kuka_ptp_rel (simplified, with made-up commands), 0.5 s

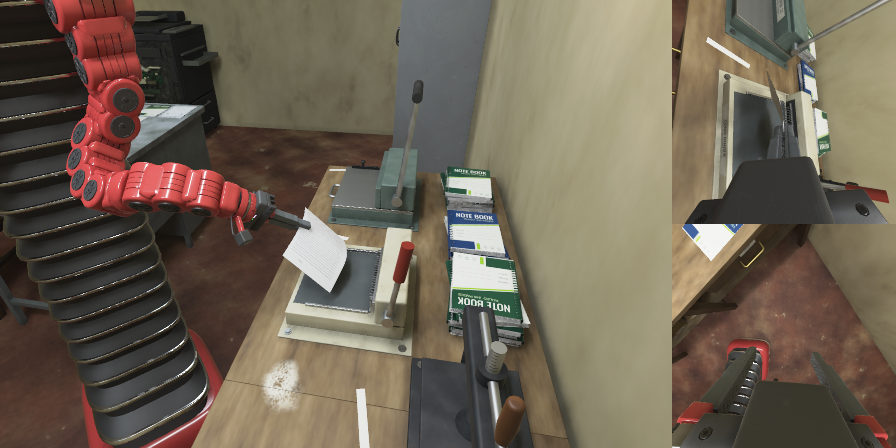R joints 71 34 -33 5 11 -38 -1, 622 -356 1169, 0 0 -100, 0 -100 0, 80. L joints 11 -2 -21 31 -83 -23 115, 429 428 983, 16 82 -56, 43 45 78, 2. Torso joints 829. Camera 1107 73 1495, -70 45 -55, 55 83 -2

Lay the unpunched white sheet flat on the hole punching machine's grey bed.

R: PTP_REL {A1 0.06, A2 0.00, A3 -0.04, A4 0.02, A5 -0.01, A6 -0.01, A7 0.02}
L: PTP_REL {A1 5.89, A2 -1.77, A3 -0.28, A4 1.83, A5 8.00, A6 2.11, A7 -9.15}
L: GRIP(0.1)
